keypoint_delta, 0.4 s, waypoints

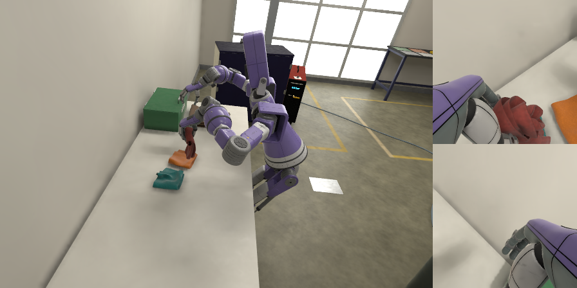R -105 709 1541, -17 98 -4, -96 -18 -21, 60, tips 15 10 124, 21 84 125, 4 84 125, -12 85 122. L -82 728 1170, 0 100 0, 100 0 -5, 13, tips 15 -26 125, 22 -55 125, 3 -53 126, -13 -49 122. Base. Camera 991, 5 54 84, 100 -9 0

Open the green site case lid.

R500500499504500502495498500t500499500i500500500m500500500r500500500 L500500499487500501513500500t501480495i499509497m501507496r500502499 B503430500
